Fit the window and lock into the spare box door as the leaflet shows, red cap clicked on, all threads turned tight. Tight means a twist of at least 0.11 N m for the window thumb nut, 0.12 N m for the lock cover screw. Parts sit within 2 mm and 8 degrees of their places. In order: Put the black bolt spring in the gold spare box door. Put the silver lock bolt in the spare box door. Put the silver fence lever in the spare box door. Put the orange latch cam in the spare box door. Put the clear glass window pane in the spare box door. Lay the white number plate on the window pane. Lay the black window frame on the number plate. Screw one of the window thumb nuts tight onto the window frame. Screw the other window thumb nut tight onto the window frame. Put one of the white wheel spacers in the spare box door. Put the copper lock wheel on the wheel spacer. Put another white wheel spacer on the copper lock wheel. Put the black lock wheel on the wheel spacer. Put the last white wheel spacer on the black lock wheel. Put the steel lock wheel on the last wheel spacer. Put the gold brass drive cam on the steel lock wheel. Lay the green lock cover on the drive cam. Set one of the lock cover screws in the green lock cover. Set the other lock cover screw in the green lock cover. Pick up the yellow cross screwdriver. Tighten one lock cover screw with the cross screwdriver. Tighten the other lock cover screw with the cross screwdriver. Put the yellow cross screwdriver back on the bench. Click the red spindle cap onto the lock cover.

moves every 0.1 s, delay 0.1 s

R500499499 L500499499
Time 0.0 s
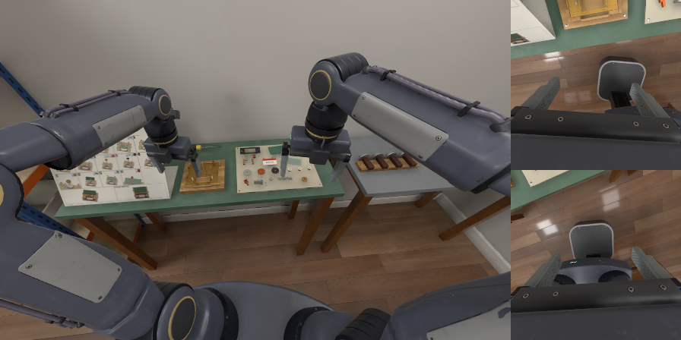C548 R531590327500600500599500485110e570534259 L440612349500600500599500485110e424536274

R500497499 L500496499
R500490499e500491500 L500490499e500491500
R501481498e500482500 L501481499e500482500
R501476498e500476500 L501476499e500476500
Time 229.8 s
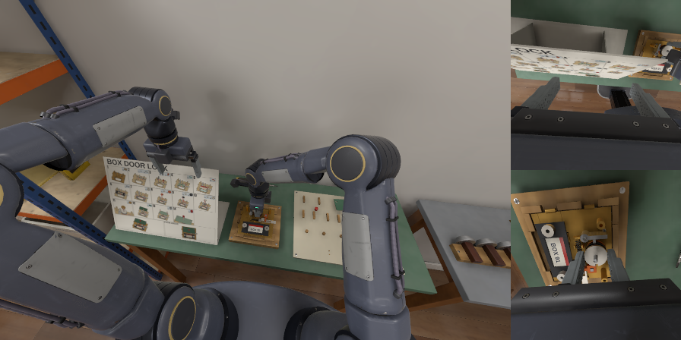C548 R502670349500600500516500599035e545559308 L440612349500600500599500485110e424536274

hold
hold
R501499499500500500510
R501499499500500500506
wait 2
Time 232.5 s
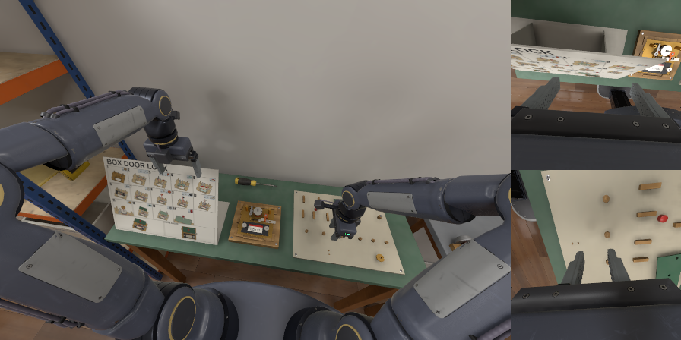C548 R573663320499600500516500599036e585542271 L440612349500600500599500485110e424536275

R553499479
R552499479
R553500478500499499500
R547506481
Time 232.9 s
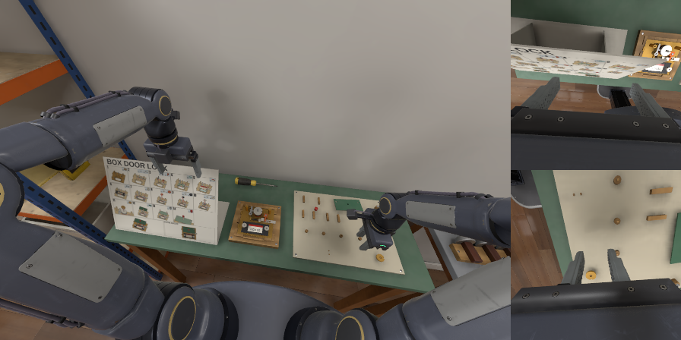C548 R594663311499600500516500599036e590542262 L440612349500600500599500485110e424536275

R540517484
R528524489
R514523494
R504515497
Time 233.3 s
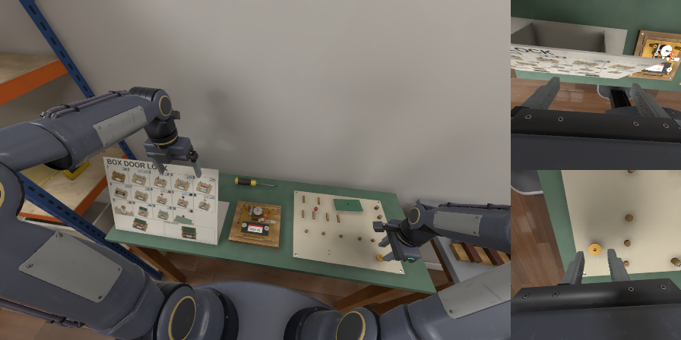C548 R609670306500600500515500599036e595546265 L440612349500600500599500485110e424536275

R500507498
hold
hold
R499499500
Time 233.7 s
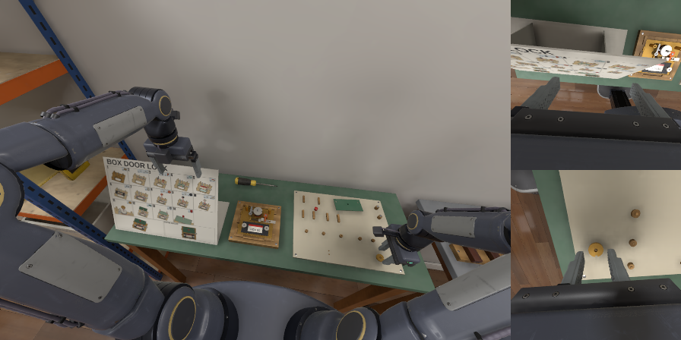C548 R609673305500600500515500599036e596547266 L440612349500600500599500485110e424536275

hold
hold
R499499500
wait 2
R499499499
hold
R499500499
R500506499
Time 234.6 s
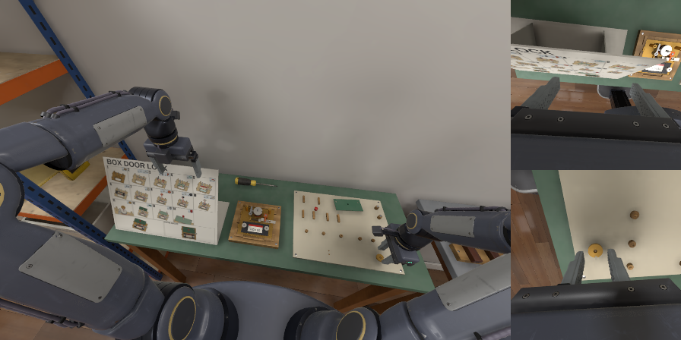C548 R609673305500600500515500599036e596547266 L440612349500600500599500485110e424536275

R500511498
R500513498
R500510499
R500506499
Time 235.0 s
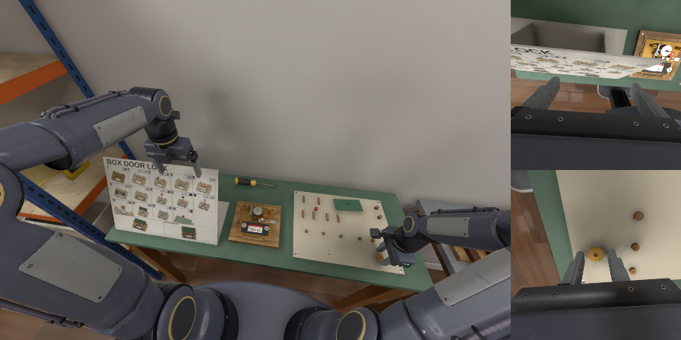C548 R609677305500600500515500599036e598550270 L440612349500600500599500485110e424536275

hold
hold
R500499499500500500480
hold
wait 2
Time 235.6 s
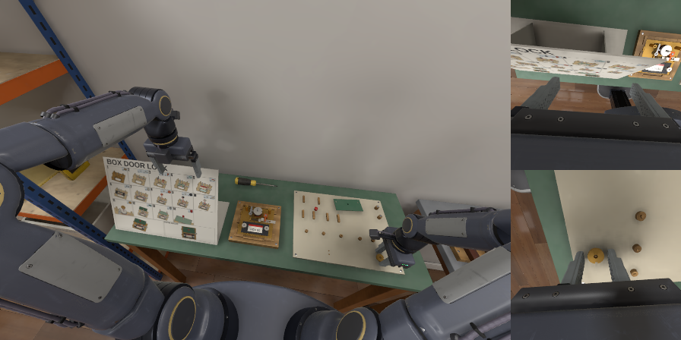C548 R609678305500600500515500599036e598550270 L440612349500600500599500485110e424536275

hold
hold
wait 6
R500492499
R499482499
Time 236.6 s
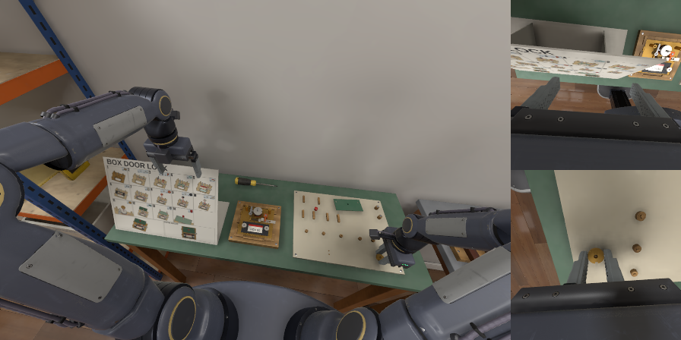C548 R609678305500600500515500599025e598550270 L440612349500600500599500485110e424536275

R496469500
R490462503
R476467508
R462479513
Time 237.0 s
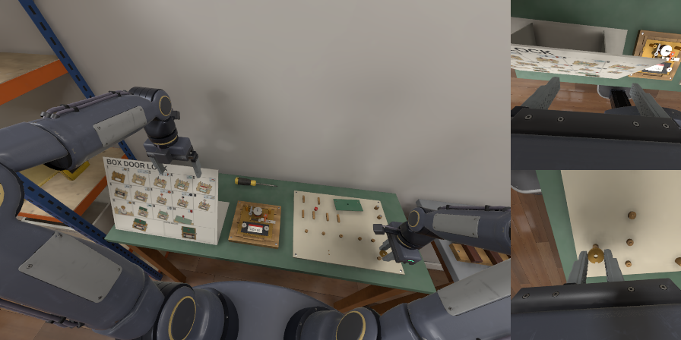C547 R607665306500600500516500599025e591543261 L440612349500600500599500485110e424536275

R453491518
R450497519
R446499520
R447499519
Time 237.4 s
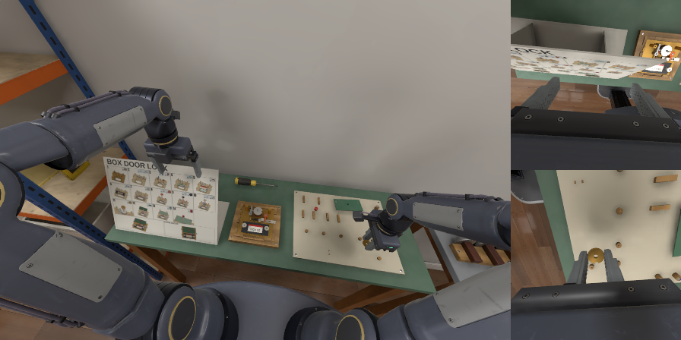C548 R587662314501600500515500599025e587542266 L440612349500600500599500485110e424536275

R447500519e484501525
R447500519
R447499520
R448499520
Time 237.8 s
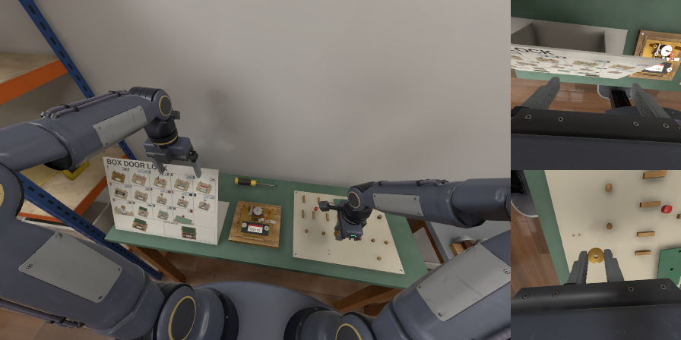C548 R566662322501600500515500599025e580543277 L440612349500600500599500485110e424536274

R448500520
R446500520
R448499519
R447499520
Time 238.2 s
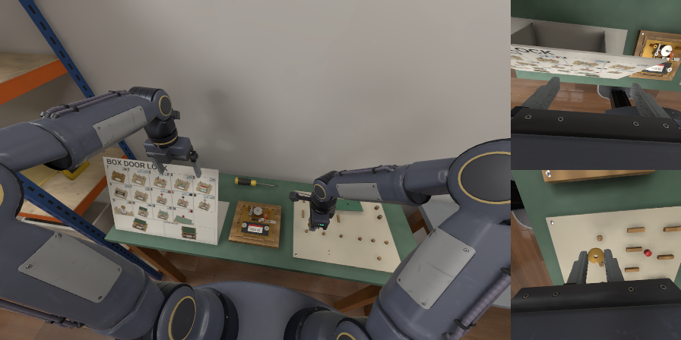C548 R547662330501600500515500599025e573544286 L440612349500600500599500485110e424536274

R448499520
R447500520
R447499519
R449499519
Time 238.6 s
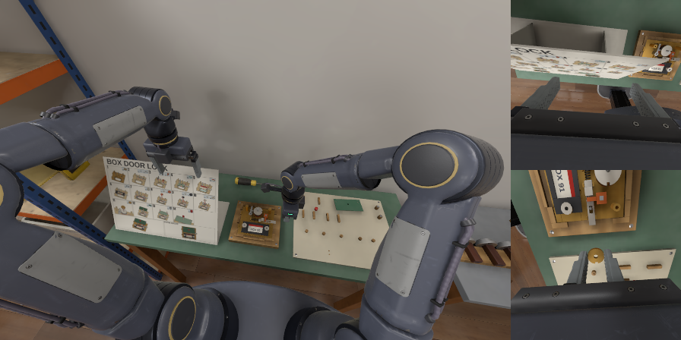C548 R523662340501600500515500599025e558550298 L440612349500600500599500485110e424536274

R451499518
R458500516
R472502510
R485505505
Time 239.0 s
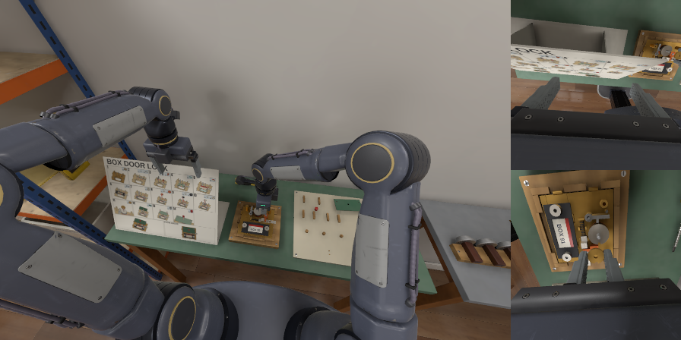C548 R505662347501600500515500599025e549554303 L440612349500600500599500485110e424536274

hold
R500501500
hold
R501499499500501500500
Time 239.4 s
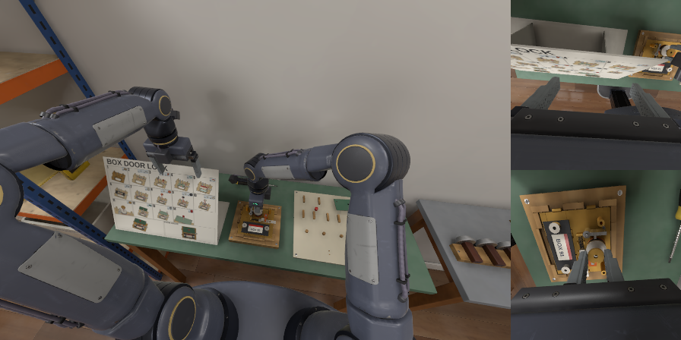C548 R501663348500600500515500599025e546556305 L440612349500600500599500485110e424536274

hold
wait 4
R502499499
hold
hold
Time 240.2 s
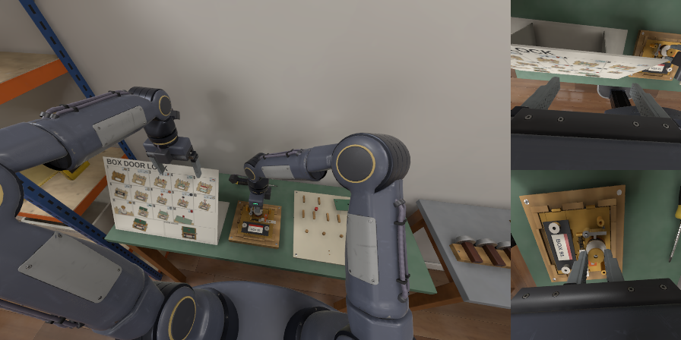C548 R501663348500600500516500599025e546556305 L440612349500600500599500485110e424536274

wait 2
R501501499
R501502498
R501502498
R501501499
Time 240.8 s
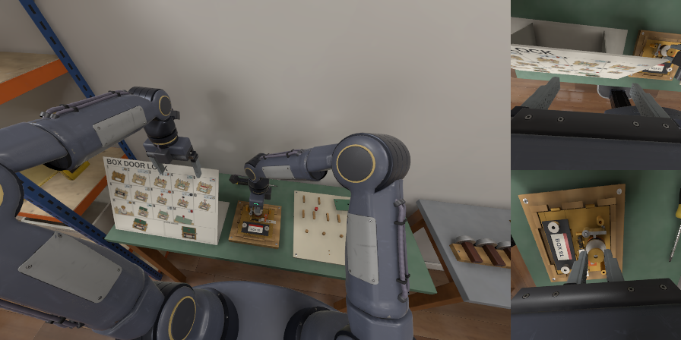C548 R502664348500600500516500599025e546556305 L440612349500600500599500485110e424536274

R501501499
R500501499
R501501499
R501500499
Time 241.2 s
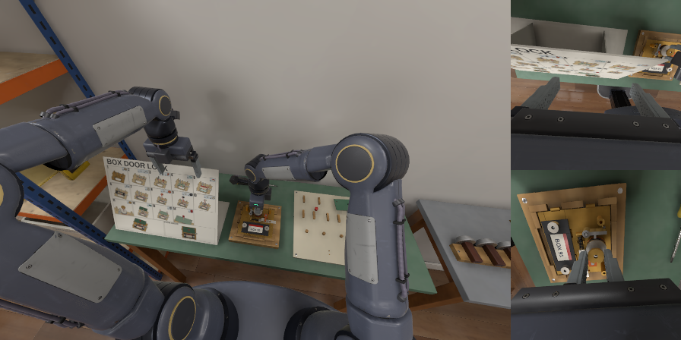C548 R502665348500600500516500599025e545557306 L440612349500600500599500485110e424536274

hold
R501501499
R501502499
R501504499
R501504499
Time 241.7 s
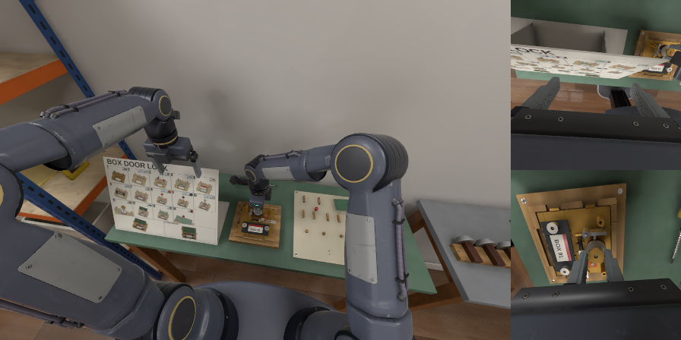C548 R502665348500600500516500599025e545557306 L440612349500600500599500485110e424536274

R501504498
R501504498
R501505499
R501505499
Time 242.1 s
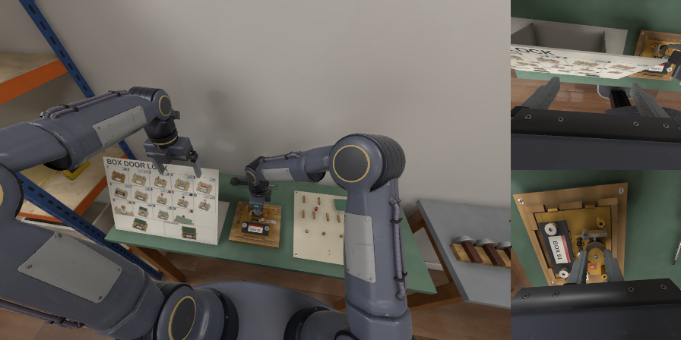C548 R502667348500600500516500599025e545558307 L440612349500600500599500485110e424536274

R501504499
hold
hold
hold
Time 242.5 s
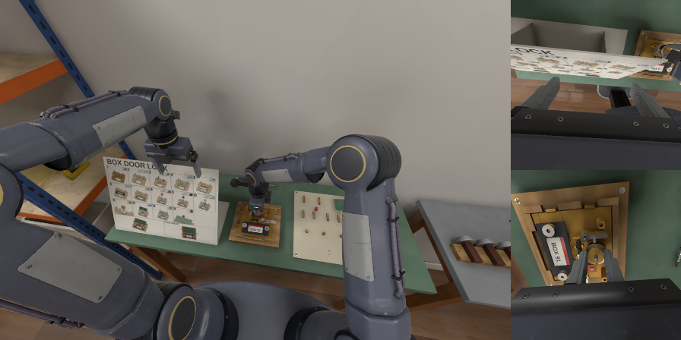C548 R502669348500600500516500599025e545559307 L440612349500600500599500485110e424536274

R501500499500500500510
R501500499500500500506
hold
hold
R501494499
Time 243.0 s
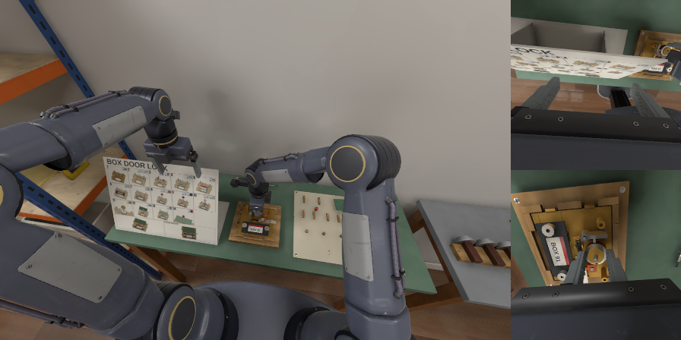C548 R502669348500600500516500599031e544559308 L440612349500600500599500485110e424536274

R500487499
R506483499501499500535
R517485500
R532490503500499500500
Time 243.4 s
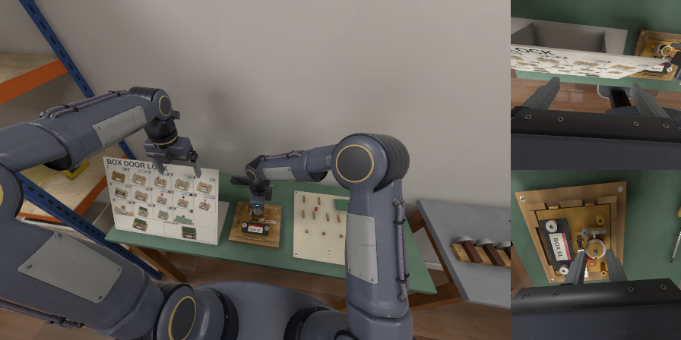C548 R505664349500600501515499599033e548556305 L440612349500600500599500485110e424536274

R546495505
R555499505500498500500
R559499506
R560499506500498500500
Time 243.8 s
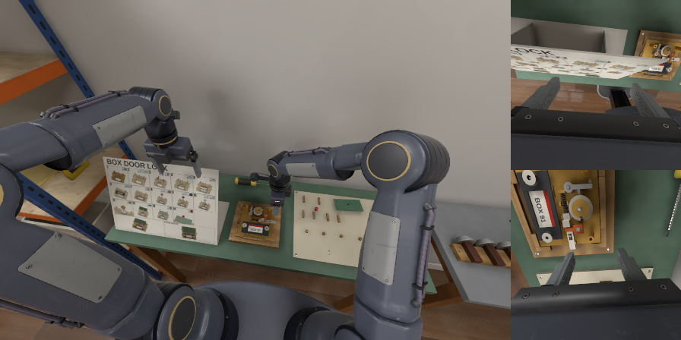C548 R525663351500600500513500599066e561554302 L440612349500600500599500485110e424536274

R559499506500498500500
R558500506500498500500
R558500506500498500500
R559499506
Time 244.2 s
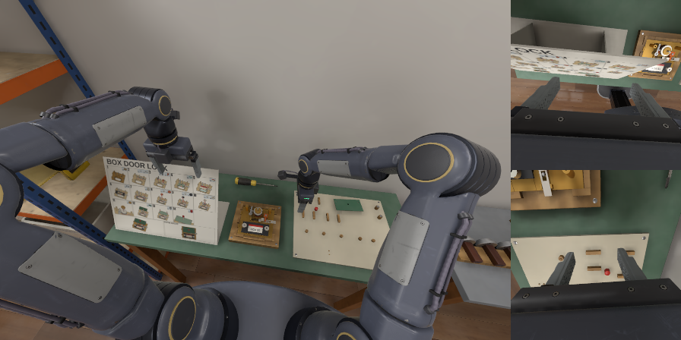C548 R549663354500600500510500599066e574554298 L440612349500600500599500485110e424536274

R557499506500498500500
R558499506
R558499506500498500500
R558500506500498500500
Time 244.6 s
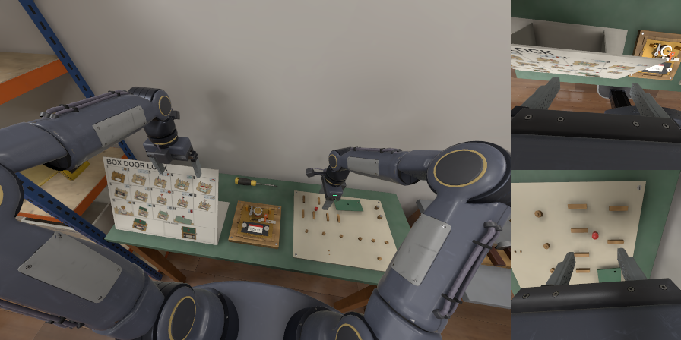C548 R570662356499600500508500600066e582555296 L440612349500600500599500485110e424536274

R557500506
R554506506500498499500
R546516505
R531523503
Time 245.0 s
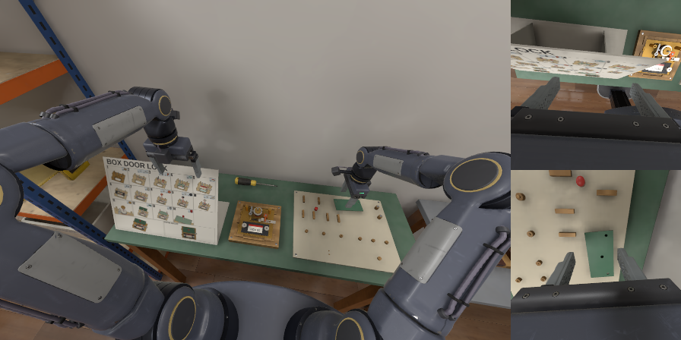C548 R593664359500600500505500600066e592560294 L440612349500600500599500485110e424536274

R516523501
R505516500
R500508499
hold
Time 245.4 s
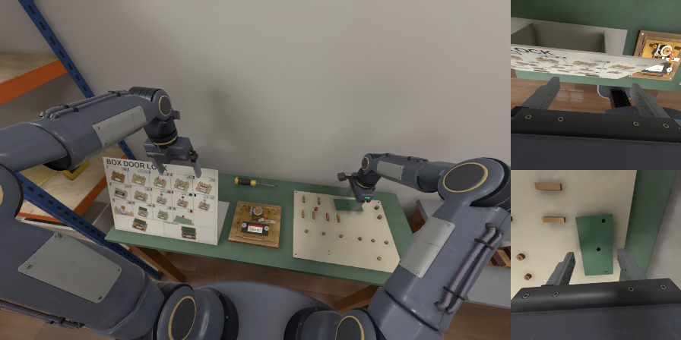C548 R599673359500600500505500600066e596566297 L440612349500600500599500485110e424536274

hold
R500499499
hold
R500500499
R500505500
R500510500
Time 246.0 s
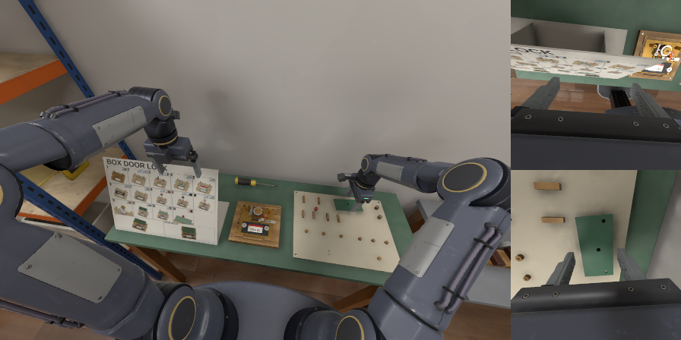C548 R599674359500600500505500600066e596567297 L440612349500600500599500485110e424536274

R500511500
R500510500
hold
R500502499
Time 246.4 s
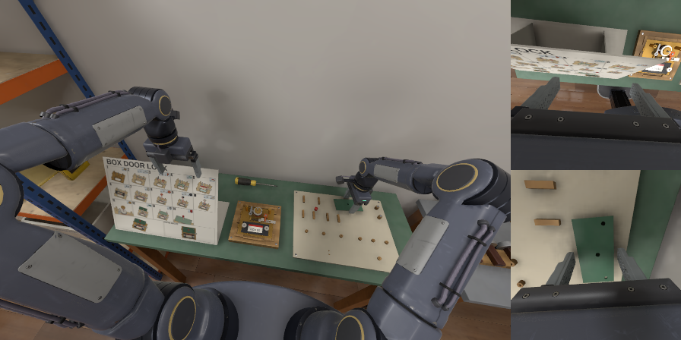C548 R599678359500600500505500600066e596569299 L440612349500600500599500485110e424536274

hold
R500499499501500500480
hold
hold
hold
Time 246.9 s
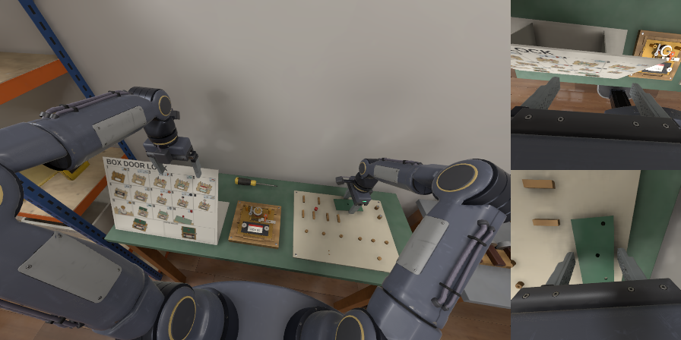C548 R599678360500600501505499600066e596569299 L440612349500600500599500485110e424536274

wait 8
R499499499
hold
hold
hold
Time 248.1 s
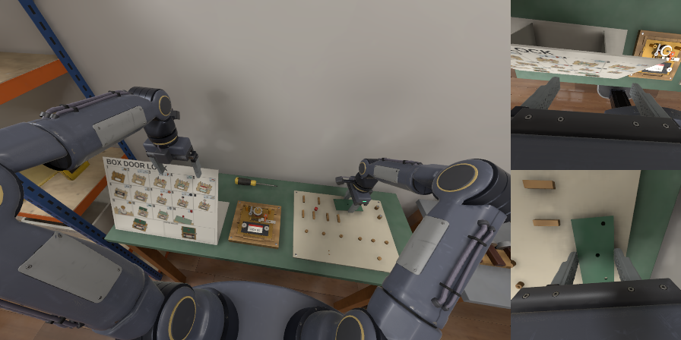C548 R599678359500600501505499600056e596569299 L440612349500600500599500485110e424536274

R499491499
R499481499
R495467499
R487461498
R471466496500501500500
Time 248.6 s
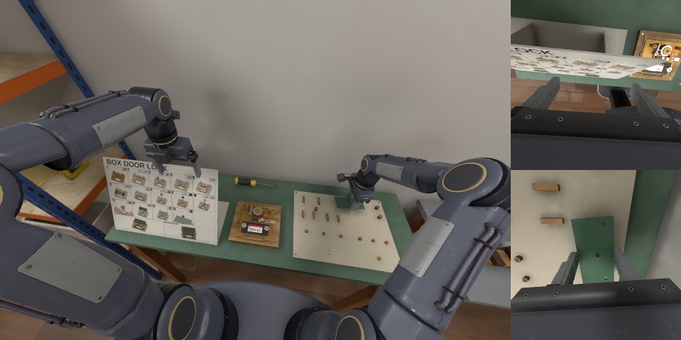C548 R598669359500600501505499600056e594562295 L440612349500600500599500485110e424536274

R456481493
R445492492499501500500
R443497492499502500500
R442499492
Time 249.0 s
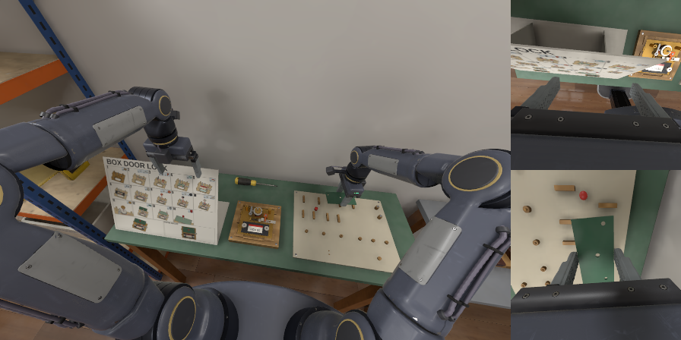C548 R580662357500600500507500600056e586556295 L440612349500600500599500485110e424536274

R442499491500502501500
R441499491
R441499491500502500500
R442499492500502500500
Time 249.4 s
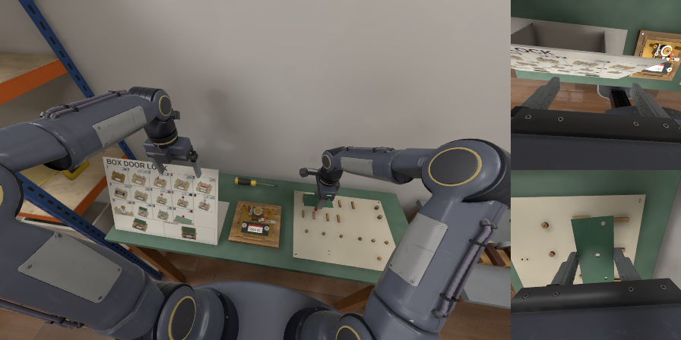C548 R555662354500600500510500600056e576554298 L440612349500600500599500485110e424536274

R442499492500502500500
R441499491500502501500
R440499491
R442499491500502500500
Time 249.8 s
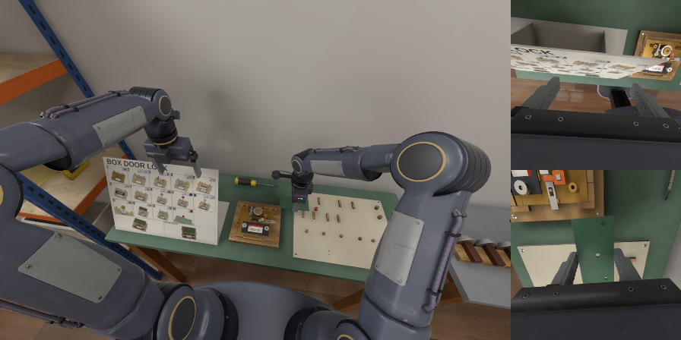C548 R534662352500600500512500599056e566553300 L440612349500600500599500485110e424536274

R442499491
R447499492500502500500
R452499493
R467502495
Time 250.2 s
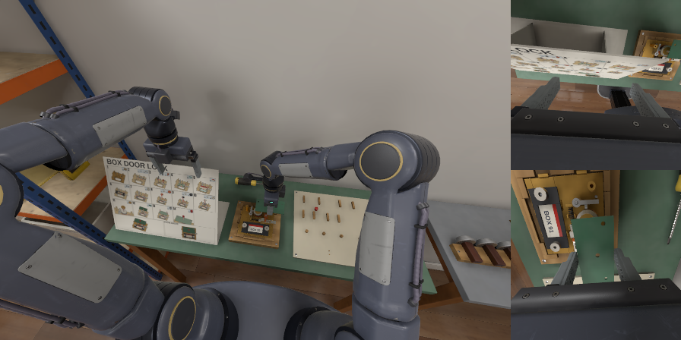C548 R508662349500600500515500599056e549555304 L440612349500600500599500485110e424536274

R482504496
R494503498
hold
hold
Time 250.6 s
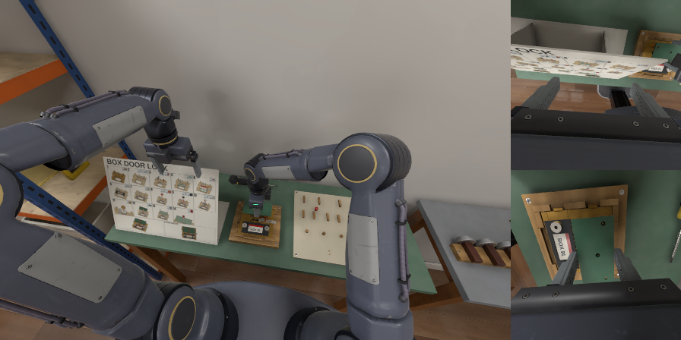C548 R501663348500600500515500599056e546556305 L440612349500600500599500485110e424536274

hold
hold
hold
R502499499
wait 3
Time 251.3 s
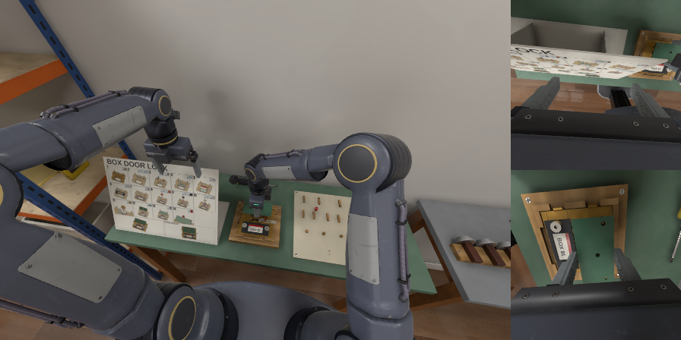C548 R501663348500600500515500599056e546556305 L440612349500600500599500485110e424536274

hold
R501499499501501500500
R502500499
R502501499
hold
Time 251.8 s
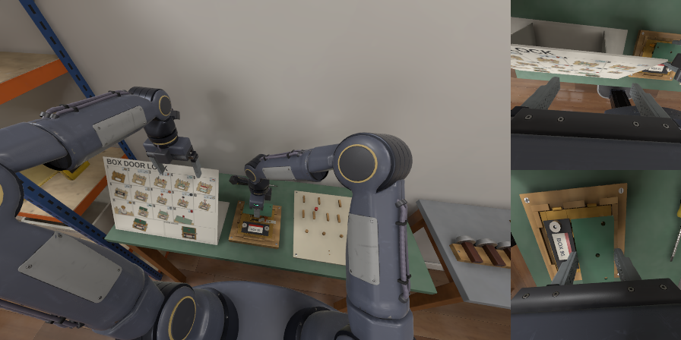C548 R502664348500600500516500599056e546556305 L440612349500600500599500485110e424536274

R501501499
R500500499500500501500
R501500498
R501500498500500500500
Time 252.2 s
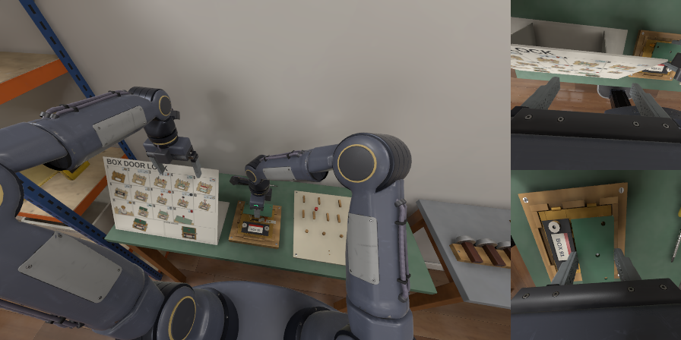C548 R502664348499600500516500599056e546556305 L440612349500600500599500485110e424536274

R501500499
R501500500
R501501500
R501502499
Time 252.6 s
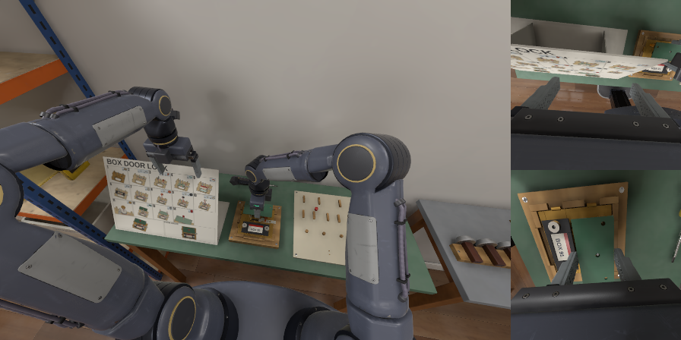C548 R502665348500600500516500599056e546557306 L440612349500600500599500485110e424536274

R500503499
R500503499
R501503499
R501502499
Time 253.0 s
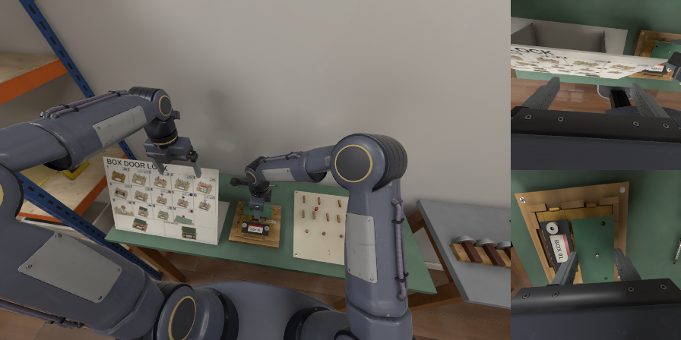C548 R502667348500600500516500599056e546557306 L440612349500600500599500485110e424536274

R501501498
hold
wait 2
R501499499500500500510
R501500499500500500505
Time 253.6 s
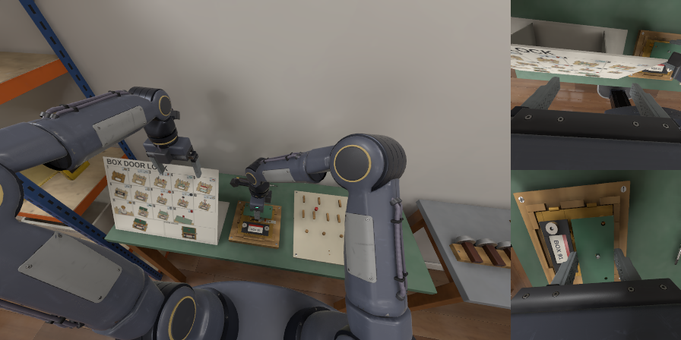C548 R502667348500600500516500599056e545558307 L440612349500600500599500485110e424536274

hold
hold
R500499499
hold
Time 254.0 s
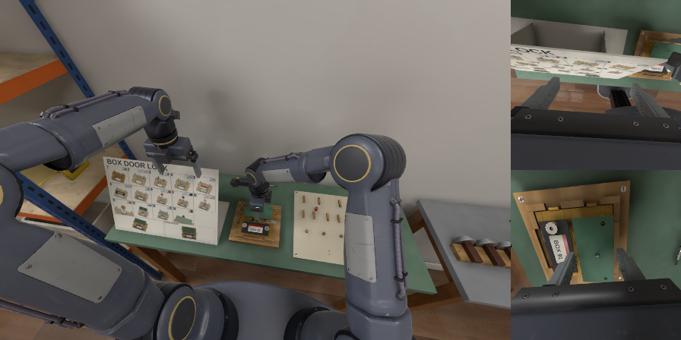C548 R502667348500600500516500599061e545558307 L440612349500600500599500485110e424536274

R501495499
R502488499
R509485499500500500460
R521489499500500500460
